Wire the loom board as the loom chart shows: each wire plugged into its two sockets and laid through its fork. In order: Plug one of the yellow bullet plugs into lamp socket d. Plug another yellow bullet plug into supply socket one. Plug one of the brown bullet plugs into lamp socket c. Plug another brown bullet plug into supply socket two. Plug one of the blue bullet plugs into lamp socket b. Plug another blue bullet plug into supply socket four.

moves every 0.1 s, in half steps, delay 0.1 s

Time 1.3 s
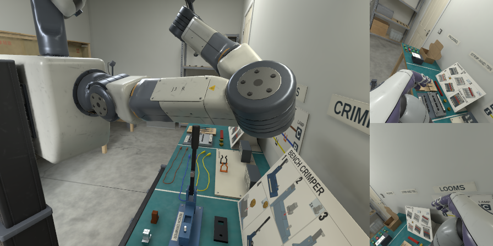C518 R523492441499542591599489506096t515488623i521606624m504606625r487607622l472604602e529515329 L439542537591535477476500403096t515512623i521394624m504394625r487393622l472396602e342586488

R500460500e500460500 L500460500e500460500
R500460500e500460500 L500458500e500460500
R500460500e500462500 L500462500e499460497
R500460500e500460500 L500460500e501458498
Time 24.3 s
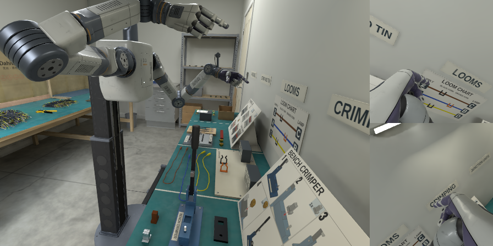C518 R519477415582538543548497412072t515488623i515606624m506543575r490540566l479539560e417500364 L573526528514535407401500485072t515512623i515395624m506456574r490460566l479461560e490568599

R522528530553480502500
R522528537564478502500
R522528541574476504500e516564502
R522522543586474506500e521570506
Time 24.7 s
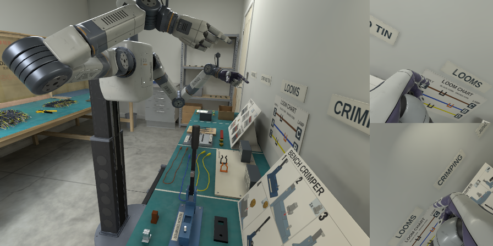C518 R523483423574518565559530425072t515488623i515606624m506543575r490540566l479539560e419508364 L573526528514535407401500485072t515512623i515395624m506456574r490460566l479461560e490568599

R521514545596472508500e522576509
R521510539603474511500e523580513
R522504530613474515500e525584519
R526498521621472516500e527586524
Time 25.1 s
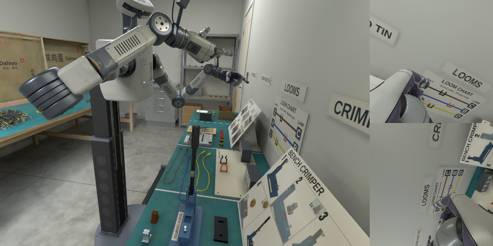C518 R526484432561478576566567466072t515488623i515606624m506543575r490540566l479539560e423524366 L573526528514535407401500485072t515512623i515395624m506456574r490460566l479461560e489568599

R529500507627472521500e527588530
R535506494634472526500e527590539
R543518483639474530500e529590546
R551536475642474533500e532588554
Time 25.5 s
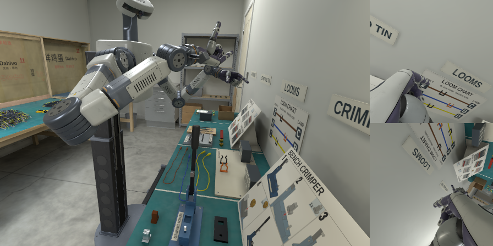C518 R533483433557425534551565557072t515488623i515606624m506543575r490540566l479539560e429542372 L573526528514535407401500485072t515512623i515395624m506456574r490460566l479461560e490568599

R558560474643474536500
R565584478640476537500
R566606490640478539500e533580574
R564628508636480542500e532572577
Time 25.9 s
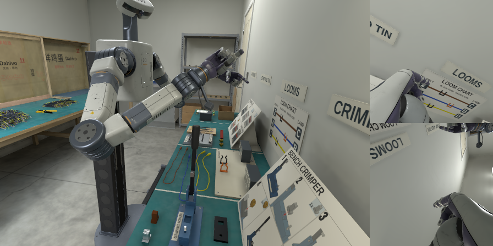C518 R547495425577444469527485595072t515488623i515606624m506543575r490540566l479539560e436560384 L573526528514535407401500485072t515512623i515395624m506456574r490460566l479461560e489568599

R558646532631484544500e532562577
R547658560626488546500e531556579
R535662585621492548500e530548581
R518656606609496550500e528540580
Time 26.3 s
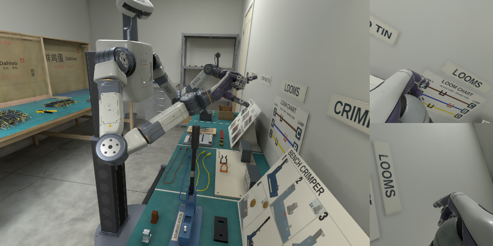C518 R560529431589514457535418546072t515488623i515606624m506543575r490540566l479539560e442575402 L573526528514535407401500485072t515512623i515395624m506456574r490460566l479461560e490568599

R500648623598498552500e525534579
R483634633587500552500e523528578
R468620640576502552500e522524575
R457602640565502552500e519518570
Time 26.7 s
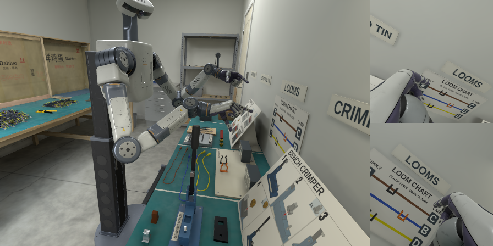C518 R560563458574567491565426484072t515488623i515606624m506543575r490540566l479539559e448583419 L573526528514535407401500485072t515512623i515395624m506456574r490460566l479461560e489568599

R447582632556502548500e519514566
R443564621544502546500e515510560
R441552610535502542500e514506555
R444538592526502536500e512502546
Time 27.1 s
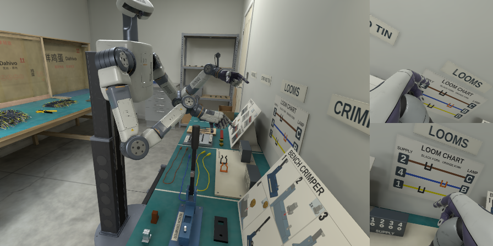C518 R548583488546586524585466459072t515488623i515606624m506543575r490540566l479539559e451586434 L573526528514535407401500485072t515512623i515395624m506456574r490460566l479461560e490568599

R448530576522502530500e510502539
R459520559516502524500e509500532
R470512542510502519500e507500525
R479508526506500513500e505498515
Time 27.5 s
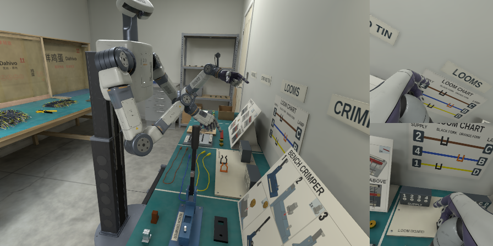C518 R536590506526589538588494453072t515488623i515606624m506543575r490540566l479539559e453587442 L573526528514535407401500485072t515512623i515395624m506456574r490460566l479461560e490568599

R490504513
hold
hold
hold
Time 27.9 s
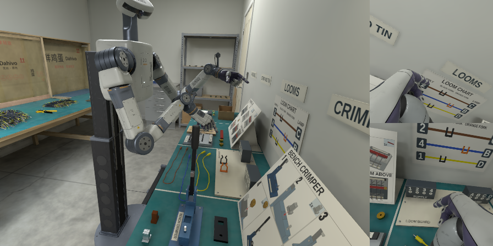C518 R533591510521589540588500453072t515488623i515606624m506543575r490540566l479539559e453586444 L573526528514535407401500485072t515512623i515395624m506456574r490460566l479461560e489568599

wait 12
Rt500501500i500499500 L500500500503500499500t500499501i500502501
R498504499t500512502i500489502 L501504496512506492500t500488501i500517499
R498508499t500513501i500487501 L503508493524510484500
R500510500t500513499i500485496 L504510491530512480500t500487501i500512494
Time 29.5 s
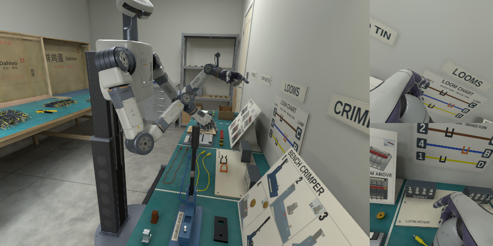C518 R533591510521589540588500453070t515489623i515604624m506543575r490540566l479539559e453586444 L573526528514536408401501486070t515511623i515396624m506456574r490460566l479461560e490567599

R500512500t500510493i500488490 L504510491532512480500i501512484
R500514500t500512485i500488483 L504510491531512482500t500496497i501511485
R500516500t501510484i501490487 L504510491532514480500t500494492i501510490
R500518500t501511489i501490493 L504510491530514480500t500489484i501510498
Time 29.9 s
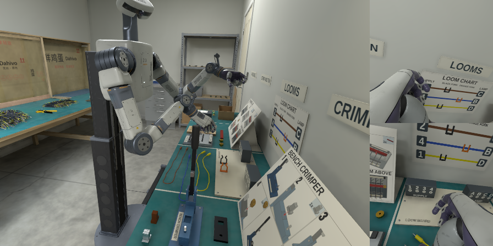C518 R533594510521589540588500453037t515510617i515581614m506543575r490540566l479539559e452587444 L574529526512556418402519498042t515496624i516422610m506456574r490460566l479461560e493562603

R500520500t501512496i501490499 L502508490530512480500t500490484i501510500
R500520500t501511499i501495500 L503510488532512480500t501490490i501505500
R500522500t501508499i501495500 L503512488532512480500t501491496i500503500
R500524500t499498499i500498499 L503514488529512481500t501490499i500501500
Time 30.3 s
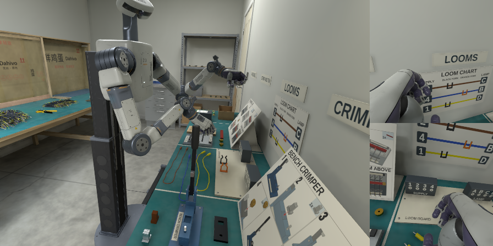C518 R533598510521589540588500453017t517524607i517569608m506543574r490540566l479539559e450587443 L575532525514572432406532514023t516483607i517433608m506456574r490460566l479461560e497558605

R500526500t499501498i501492497m500500497r500500498l500500498 L502514490529512481500t500497499i501506498m500500499r500500499l500499499
R500528500t500500501i500498500m500500499r499500500l501500500 L502514490530512480500t500501500i500501500m500501500r500500499
R500530500t501503501m500500501r500500501l500500501e496502490 L502516490532514480500t501498500m500500501r501500500
R500530500t501502500i500498501m500500501r500500501l500500501 L503518488532514480500m500500501r500500501
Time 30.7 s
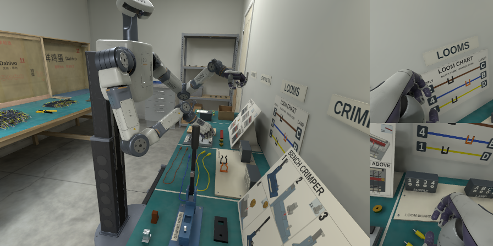C518 R533604510521589540588500453012t516527606i518563606m506543573r490540565l479539559e448588442 L575535523520583448414540530014t516476606i518437607m506457574r490460566l479461559e499554606

R501530498t501509496i502491496m500500498r500500498l500501498 L503520488529514481500t501496500
R500530500t500502499i500498499m500501500r500500499l501500500 L503520488529516481500t500495498i501506498m500500498r500500499
R497530501t500499501i499504501m500500501r500500501l500500501 L502522490528518483500t500498500i500501500m500500499r500500499
R497526501t500496502i499506503m500500502 L502522490527520485500i500499501r499500500
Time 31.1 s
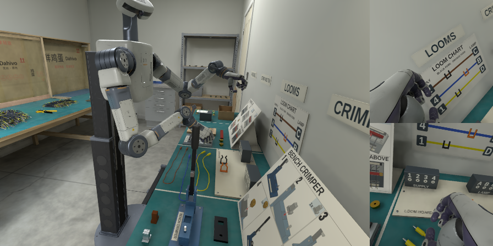C518 R533610510521589540588500453004t518533604i519559605m506543572r490540565l479539558e447588441 L576540521528590465424543549010t518471606i518436607m506457574r490460566l479460559e502551606

R500526500 L502524490527522485500t500501501m500500501r500500501
R501524498 L502526490527522485500
R501522498 L502530490527520485500
R500518500 L500528489527520485500
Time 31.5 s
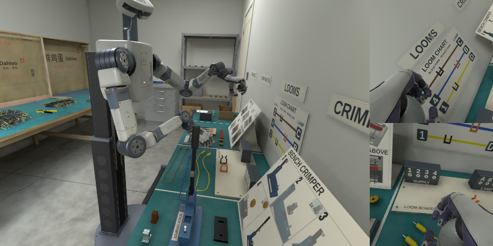C518 R533615510521589540588500453010t518529606i518565608m506543574r490540566l478539560e445588441 L577545520533592478437539567010t517471606i518435608m506457574r490460566l479460559e504549606

R500518500 L500528489528522483500
R500516500 L502530490528522483500
R500514500 L502532490527520485500
R500514500 L502532490527520485500
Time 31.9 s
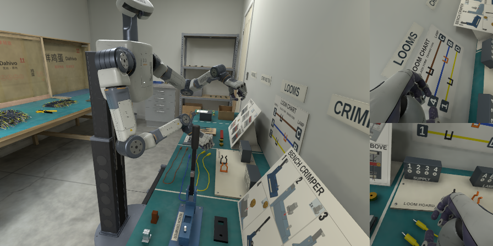C518 R533620510521589540588500453010t518529606i518565608m506543574r490540566l478539560e444588441 L578552518543590493455528585010t517471606i518435608m506457574r490460566l479460559e506547605

R500512500e502498494 L502532490528522483500
R500510500 L500530489528522483500
R500508500 L500530489527520485500
R500506500 L501530492525518486500
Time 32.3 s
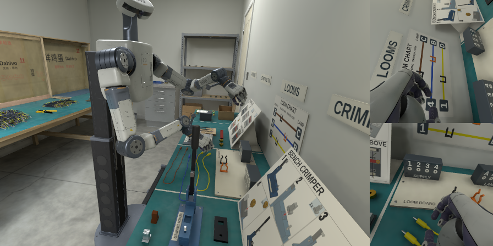C518 R533622510521589540588500453010t518529606i518565608m506543574r490540566l478539560e444588440 L578558516553585504471513595010t517471606i518435608m506457574r490460566l479460559e508546603

L500526494520516488500
R500502500 L501516496514510493500
hold
hold
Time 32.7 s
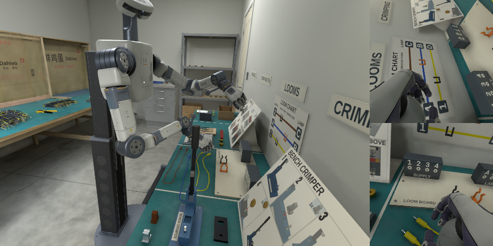C518 R533623510521589540588500453010t518529606i518565608m506543574r490540566l478539560e444588440 L579563515561579510483500599010t517471606i518435608m506457574r490460566l479460559e509546602

hold
R512510503500488500500
R523520507500476500500
R529528509500470500500 L500500500
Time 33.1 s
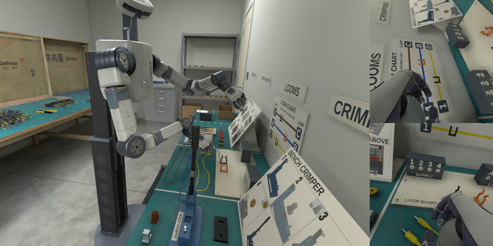C518 R534625510519589541591500459010t518529606i518565608m506543574r490540566l478539560e445588440 L579563515561579511483500599010t517471606i518435608m506457574r490460566l479460559e509545602

R527528509502470501500
R519526506502478501500
R512522503501488498500
R506520502
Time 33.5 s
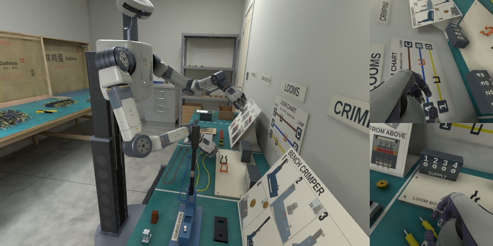C518 R539631512511589544597500476010t518529606i518565608m506543574r490540566l478539560e452586435 L579563515561579511483500599010t517471606i518435608m506457574r490460566l479460559e509545602

R502520501500498500500
R499512502
hold
hold
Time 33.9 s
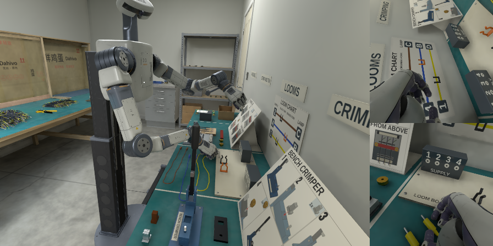C518 R539634512510589544597500477010t518529606i518565608m506543574r490540566l478539560e453586436 L579563515561579511483500599010t517471606i518435608m506457574r490460566l479460559e509545602

hold
hold
R500502500
R500504500
hold
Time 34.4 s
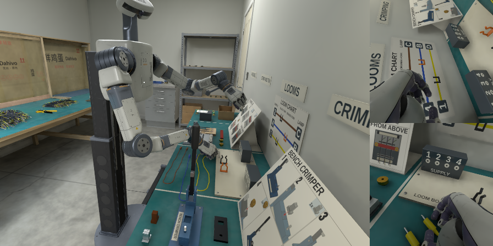C518 R539634512510589544597500477010t518529606i518565608m506543574r490540566l478539560e453586436 L579563515561579511483500599010t517471606i518435608m506457574r490460566l479460559e509545602

R500502500t500505500i500495500
hold
Ri501495500
Ri501495500
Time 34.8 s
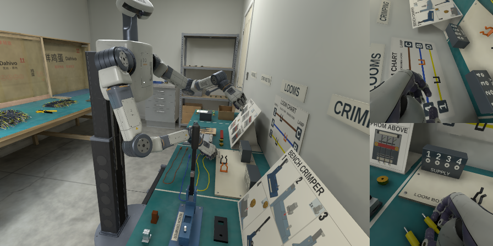C518 R539634512511589545597500477005t518532606i518561608m506543574r490540566l478539560e453586436 L579563515561579511483500599010t517471606i518435608m506457574r490460566l479460559e509545602

R500502500t500498499i500498499
Rt500501499i500498498m500500498r500500498l501500498
R500504500t500504498i500496497m500500497r500500497
R500502500m500500497r500500497l501500497
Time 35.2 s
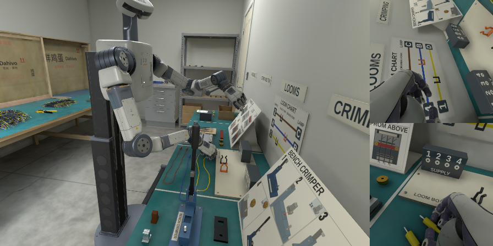C518 R539635512510589544597500477004t518532606i518558607m506543573r490540565l479539559e453586436 L579563515561579511483500599010t517471606i518435608m506457574r490460566l479460559e509545602

Rt500505498i501495498m500500497r500500497
Rt500504499i500496499m500500497r500500497l501500497
Rt500502500i500498500m500500497r500500497
R500502500t500501500m500500497r500500497l500500498
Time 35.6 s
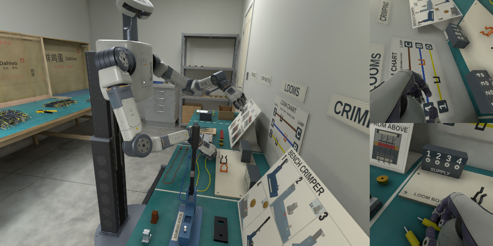C518 R539635512510589544597500477001t518534605i519557607m506544569r490540561l479539555e453586436 L579563515561579511483500599010t517471606i518435608m506457574r490460566l479460559e509545602

Rt500502499m500500497r500501498l500501498
Ri501497499r500501498
Rt501503499i501496499m500501498r500501498l500501498
Ri501496498m500501498
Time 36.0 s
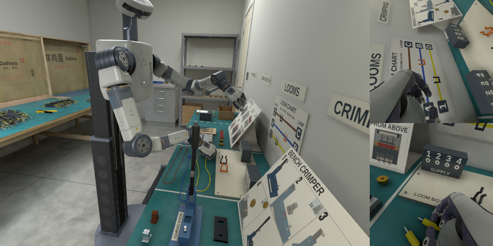C518 R539635512511589544597500477001t518535605i519557607m506544566r490541559l479540553e453586436 L579563515561579511483500599010t517471606i518435608m506457574r490460566l479460559e509545602

Rt501504498i501495498m500501498r500501498
Rl500501499
R500502500t500506498i500494498m500500499r499501499
Rr499501499
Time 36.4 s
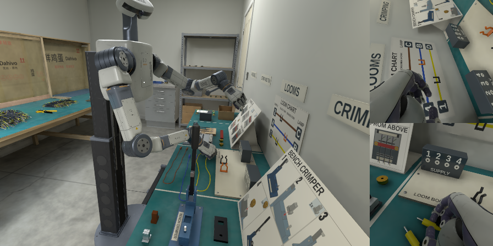C518 R539635512511589544597500477001t518535605i519557607m506545563r490542557l478541551e453586436 L579563515561579511483500599010t517471606i518435608m506457574r490460566l479460559e509545602

hold
hold
R500502500t502510496i502490495m500500501r500500501
R500500500t502516492i503485491
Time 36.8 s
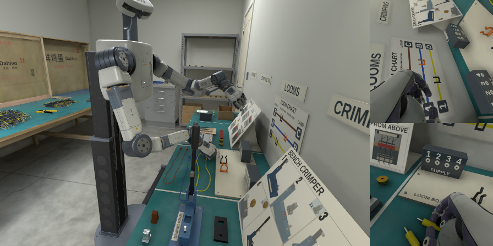C518 R539634512511589545597500477001t518535605i518557608m506545563r490542556l478542551e453586436 L579563515561579511483500599010t517471606i518435608m506457574r490460566l479460559e509545602

R500494500t502516491i503484490r500501500
R501486498500502500500t502515492i503485490m500500499
R499468491503508499500t502511495i502489493m500501498r500501499l500500499
R497452481503514497500t502507497i501492495
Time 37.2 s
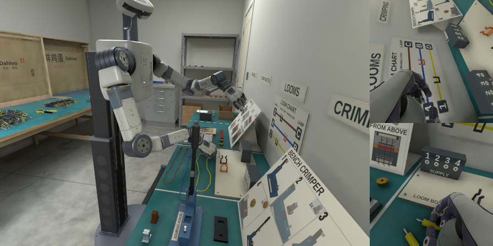C518 R539632512511589544597500476000t517536606i519556608m506545563r490543556l478542551e453586436 L579563515561579511483500599010t517471606i518435608m506457574r490460566l479460559e509545602

R495432474504520495500
R494418467504526495500t502509496i500490494e480506496 L498502499
R492410460504530495500t502511495i501489494e480504496 L491510501500496500500
R491408451504532495500t502512494i502488492e478504500 L480520503500492500500
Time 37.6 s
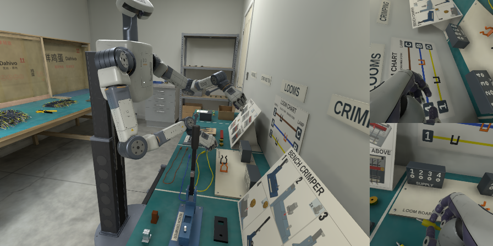C518 R539617506521587545592498460000t518536606i519556608m506546562r490543556l478542550e448587435 L579564515561579511483500598010t517471606i518435608m506457574r490460566l479460559e509546602

R490416444505532493500t503514492i503486491m500499501e477504499 L468532504498488499500
R488426439505534493500t503516491i504485490e480504496 L459542505497484501500
R487442441505536493500t503517490i504483488e491500484 L450552506497478501500
R487454445507536494500i504483489e495498485 L444560506499476502500
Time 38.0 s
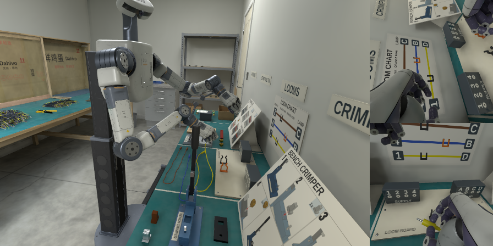C518 R537599493536584541579496439000t518536606i518556608m506545563r490543556l478542550e443588434 L571571516559579516473501596010t517471606i518435608m506457574r490460566l479460559e505550603

R488460444507536494500e488502497 L438566505500476500500
R487464441505536493500e481504505 L437564507498474499500
R484466438505538493500e478504506 L434566508497472501500
R483466435505538493500e481502505 L437566507499474502500
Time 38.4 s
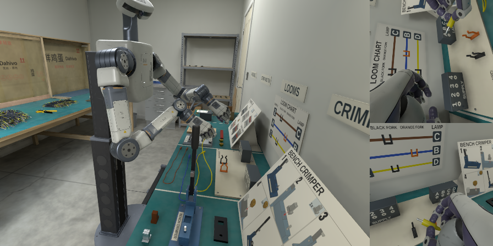C518 R534591481550580533560495420000t518536606i518556608m506545563r490543556l478542550e440588432 L558585518555580526455502589010t517471606i518435608m506457574r490460566l479460559e495560603

R484466431505538493500 L438570505500474500500
R486466432505536493500 L439570506500472500500
R484468431505536493500 L441572507500474500500
R484468433505536493500e495502507 L448572507498478499500
